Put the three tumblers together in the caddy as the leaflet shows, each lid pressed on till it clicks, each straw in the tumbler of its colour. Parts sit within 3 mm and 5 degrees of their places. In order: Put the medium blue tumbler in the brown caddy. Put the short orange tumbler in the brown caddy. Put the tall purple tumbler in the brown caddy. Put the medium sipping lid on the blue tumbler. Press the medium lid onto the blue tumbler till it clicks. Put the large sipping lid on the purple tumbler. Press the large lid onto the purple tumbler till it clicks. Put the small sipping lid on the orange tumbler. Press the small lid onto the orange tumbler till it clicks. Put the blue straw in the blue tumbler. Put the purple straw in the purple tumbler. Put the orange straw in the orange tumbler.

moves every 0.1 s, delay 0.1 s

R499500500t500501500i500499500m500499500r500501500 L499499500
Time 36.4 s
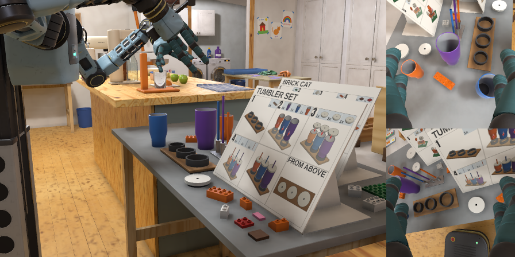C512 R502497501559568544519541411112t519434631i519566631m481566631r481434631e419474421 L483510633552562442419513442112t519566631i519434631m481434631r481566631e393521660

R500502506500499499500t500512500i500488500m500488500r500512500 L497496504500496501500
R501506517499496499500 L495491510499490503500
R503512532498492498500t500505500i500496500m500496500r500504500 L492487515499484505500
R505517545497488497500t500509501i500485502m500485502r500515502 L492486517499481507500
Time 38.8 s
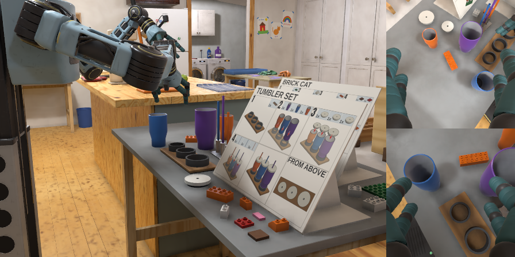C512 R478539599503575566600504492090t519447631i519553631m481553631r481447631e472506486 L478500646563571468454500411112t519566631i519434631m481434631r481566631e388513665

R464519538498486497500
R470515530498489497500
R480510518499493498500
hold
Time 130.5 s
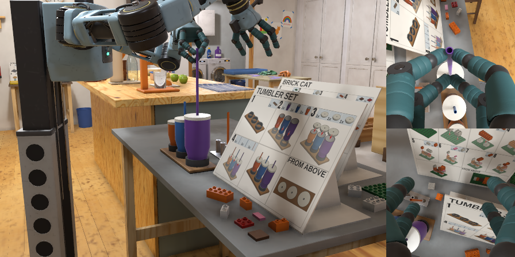C512 R549495539547580538563500422084t519450631i519551631m481550631r481450631e473482469 L502501552520572433404500472003t519508631i519489631m481494631r481506630e476504650

hold
hold
L499511500
L499523500
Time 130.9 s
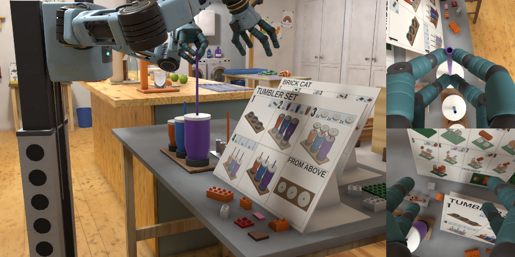C512 R549495539547580538563500422084t519450631i519551631m481550631r481450631e473482469 L502502552520572433404500472003t519508631i519489631m481494631r481506630e475504651

L499538500501500500500
L499548501e485525507
L499554500
L498556500
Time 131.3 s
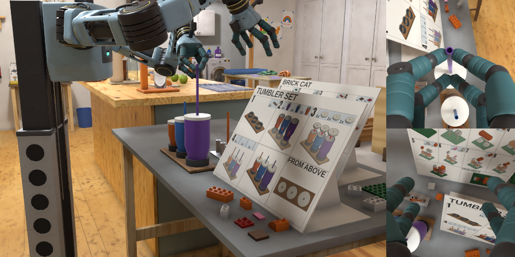C512 R549495539547580538563500422084t519450631i519551631m481550631r481450631e473481469 L503517552520573434404500472003t519508631i519489631m481494631r481506630e471512653

L498554501
L498549501
L499538501
L498526501
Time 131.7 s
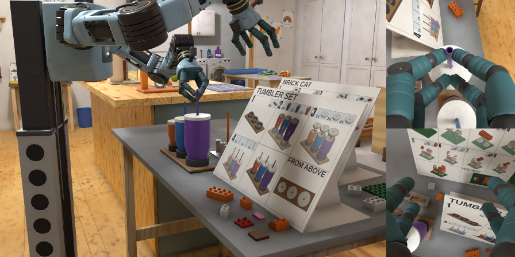C512 R549495539547580538563500422084t519450631i519551631m481550631r481450631e473481469 L502534552520573434404500472003t519508631i519489631m481494631r481506630e465519656

L499513501
L499505501
hold
hold
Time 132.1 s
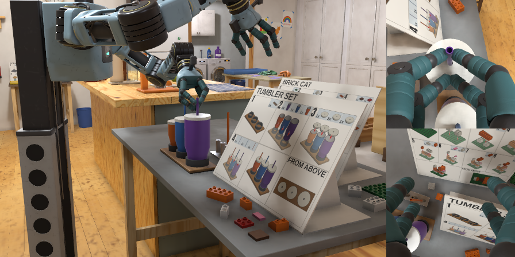C512 R549495539547580538563500422084t519450631i519551631m481550631r481450631e473481469 L502538552520573434404500472003t519508631i519489631m481494631r481506630e464520656

L499499501t500496498i500507497m500506497r500494497
Lt499500500i500501500m500499500r500499500
Lt500502500i500498500m500498500r500502500
Lt500504500i500496500m500496500r500504500
Lt500510500i500489500m500489500r500512500
L498497501t500510500m500489500r500512500
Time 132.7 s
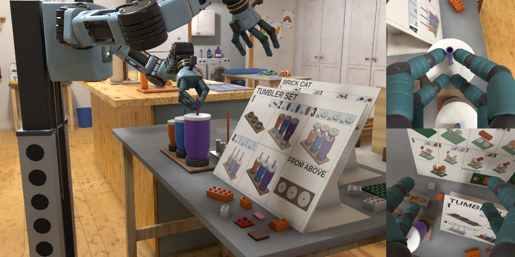C512 R549495539547580538563500422084t519450631i519551631m481550631r481450631e473481469 L502538552520573434404500472013t518514631i519484631m481489631r481511631e464520656

L497490506i500495500m500491500
L496481511t500502500
L496474516500499500500i500501500
L498473519500497500500
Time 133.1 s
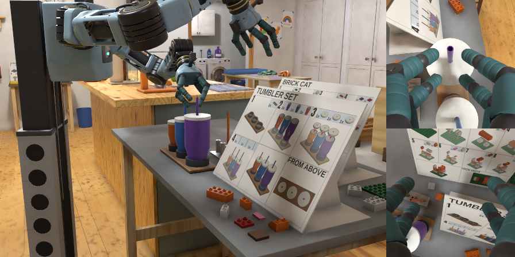C512 R549495539547580538563500422084t519450631i519551631m481550631r481450631e473481469 L502533555520573434404500471025t518520631i519479631m481480631r481519631e464518658

L506480523501493500500
L516491525501489501500e496497511
L526504526501485501500
L532514526502481501500
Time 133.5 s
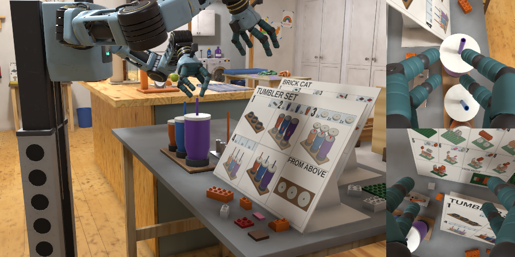C512 R549495539547580538563500422084t519450631i519551631m481550631r481450631e473482469 L506528563527573437408500461024t518520631i519480631m481480631r481520631e463517663

L536522525502479501500
L536524523502479501500
L532523520502483500500
L525519516501488500500
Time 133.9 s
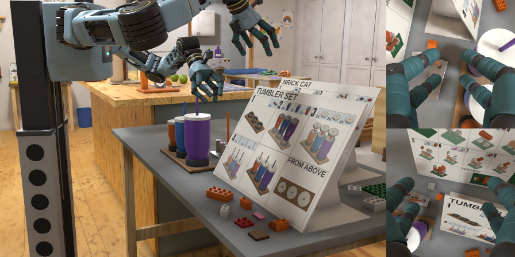C512 R549495539547580538563500422084t519450631i519551631m481550631r481450631e473482469 L519536571539575447420499440024t518520631i519480631m481480631r481520631e461518664

L514512510501493500500
hold
hold
hold
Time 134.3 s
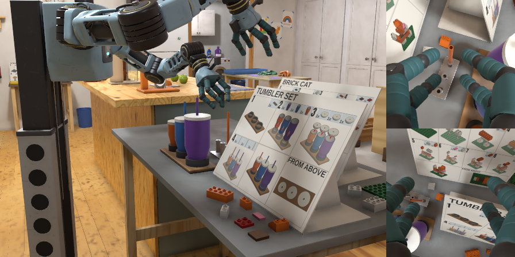C512 R549495539547580538563500422084t519450631i519551631m481550631r481450631e473481469 L523539574542576450424500436024t518520631i519480631m481480631r481520631e461518664

L499499500
hold
L500499500
hold
L499499499
hold
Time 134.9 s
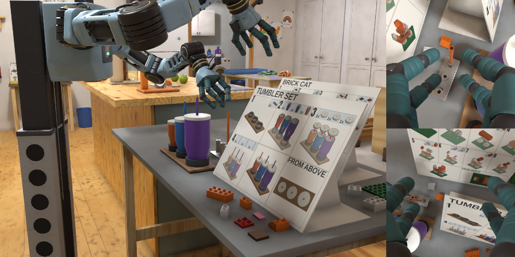C512 R549495539547580538563500422084t519450631i519551631m481550631r481450631e473482469 L523539574542576450424500435024t518520631i519480631m481480631r481520631e461518664

L499499500
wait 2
L501508499t500498499i500503499m500503499r500498499
L502517496t500495499i500508498m500508498r500493498
L504525493t500499500i500502500m500502500r500499500
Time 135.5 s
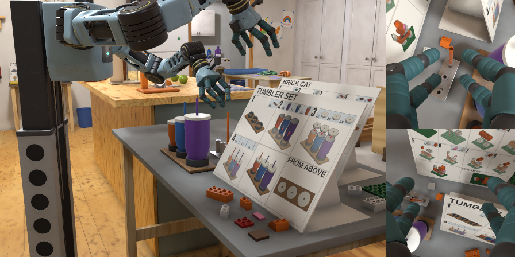C512 R549495539547580538563500422084t519450631i519551631m481550631r481450631e473482469 L524540573542576450424500435021t518519631i519481631m481481631r481519630e461519663

L506527492t500497499i500506498m500505498r500495499
L505524492t500501501i500498501m500497501r500502502
L504519494r500502501
L502511497t500502501
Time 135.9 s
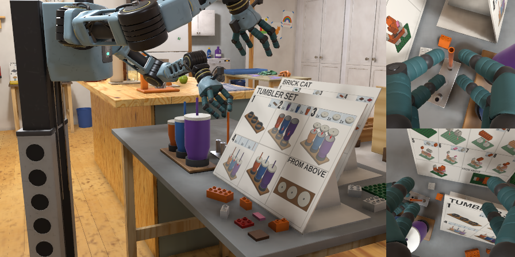C512 R549495539547580538563500422084t519450631i519551631m481550631r481450631e473481469 L526549570542576450424500436016t518517631i519485630m481484630r481516630e461522660

hold
L499501501
hold
hold
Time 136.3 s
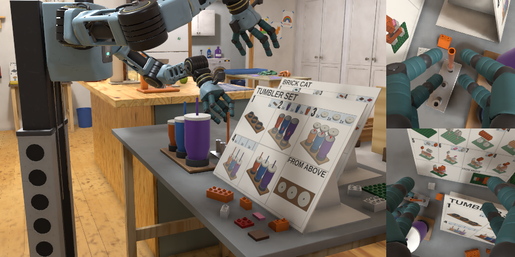C512 R549495539547580538563500422084t519450631i519551631m481550631r481450631e473481469 L527552570542576450424500436019t518518631i519483631m481482631r481518631e460522660

L499500499t500495500i500505500m500504500r500496500
L499501499
L499501499t500495500i500505500m500504500r500496500
Lt500495500i500505500m500504500r500496500
Lt500495500i500505500m500504500r500496500
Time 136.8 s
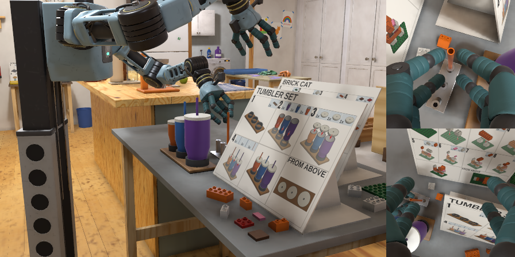C512 R549495539547580538563500422084t519450631i519551631m481550631r481450631e473482469 L527552569542576450424500436009t518513631i519487631m481486631r481514631e460522660

Lt500495500i500505500m500504500r500496500
Lt500500499i500500499m500504500r500496500
Lt500500499i500500499m500504500r500496500
Lm500504500r500496500
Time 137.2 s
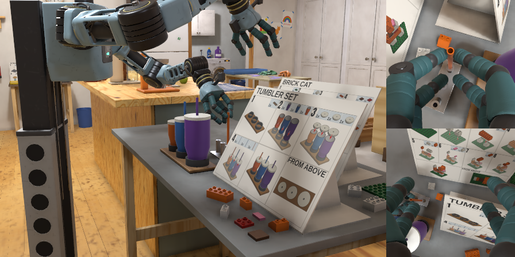C512 R549495539547580538563500422084t519450631i519551631m481550631r481450631e473482469 L527552569542576450424500436006t518511631i519489632m481490631r481510631e460522660

L499498500m500504500r500496500
L499488500t500499499i500503499m500501499r500499499
L499477500t500495498i500508497m500506497r500494497
L499466501t500492497i500512495m500510495r500490495
